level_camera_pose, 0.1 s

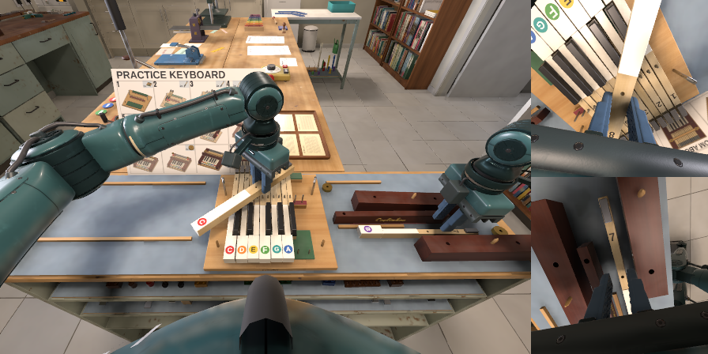R 393 417 285, 0 100 0, 0 0 -100, 21. L -9 372 354, -1 100 3, -67 -2 74, 21. Base. Head 0 45. Camera 487, 0 70 71, 100 0 0
R598604321500600500500500400021 L498593339499600503433498574021 B500500500 E500500

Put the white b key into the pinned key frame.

L504593340500600503414498551000
